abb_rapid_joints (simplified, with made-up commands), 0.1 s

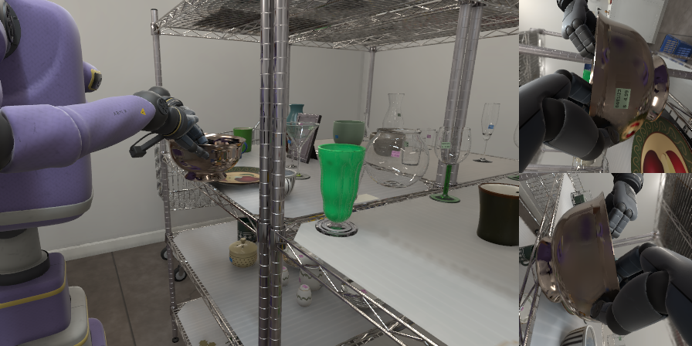R joints 0 62 -18 134 42 -28 -22, 417 -232 504, 68 7 -73, 31 88 37, 0, tips 17 32 105, 26 46 106, 7 46 106. L joints 39 13 -48 105 -133 53 130, 467 -61 502, 59 -30 -75, 15 95 -27, 0, tips 16 -34 105, 26 -47 106, 7 -47 106. Torso joints 465. Camera 166 -955 643, 47 85 -24, 88 -48 1
T_ROB_R: MoveAbsJ [0.5,62.4,-18.1,133.5,41.8,-27.7,-22.3], v10, fine, tool0;
T_ROB_R: g_MoveTo 0.0;
T_ROB_R: Set_thumb [17.1,32.0,105.0];
T_ROB_R: Set_index [26.3,45.5,106.0];
T_ROB_R: Set_middle [7.2,45.6,106.0];
T_ROB_L: MoveAbsJ [38.5,13.5,-48.4,104.8,-133.0,52.8,130.0], v10, fine, tool0;
T_ROB_L: g_MoveTo 0.0;
T_ROB_L: Set_thumb [16.5,-34.0,104.7];
T_ROB_L: Set_index [26.3,-47.1,106.2];
T_ROB_L: Set_middle [7.2,-47.2,106.3];
Set_torso [465.3];

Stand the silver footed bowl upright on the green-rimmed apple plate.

T_ROB_R: MoveAbsJ [13.7,55.3,-24.6,128.5,43.6,-34.6,-24.3], v600, fine, tool0;
T_ROB_R: Set_thumb [22.1,59.3,91.8];
T_ROB_R: Set_index [26.3,26.9,94.2];
T_ROB_R: Set_middle [7.2,32.9,99.1];
T_ROB_L: MoveAbsJ [43.6,14.3,-46.1,97.3,-123.4,51.4,122.9], v300, fine, tool0;
T_ROB_L: Set_thumb [20.7,-61.0,90.3];
T_ROB_L: Set_index [26.3,-24.4,90.4];
T_ROB_L: Set_middle [7.2,-37.5,101.6];
